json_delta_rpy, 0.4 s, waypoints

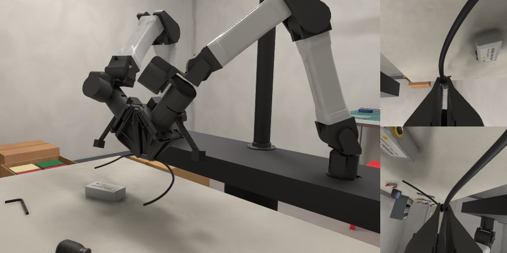R 367 -84 891, -3 82 -57, -98 -13 -14, 9. L 362 -31 893, 7 -70 -71, 99 11 -1, 11. Camera 844 609 1100, -68 -72 -16, -73 69 1

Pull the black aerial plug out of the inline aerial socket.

{"right": {"position": {"x": -0.5, "y": -4.2, "z": -1.3}, "rotation": {"roll": -0.5, "pitch": 0.6, "yaw": -0.5}, "grip": 0.00}, "left": {"position": {"x": -1.2, "y": 3.5, "z": -1.3}, "rotation": {"roll": 0.5, "pitch": 0.6, "yaw": 0.3}, "grip": 0.01}}
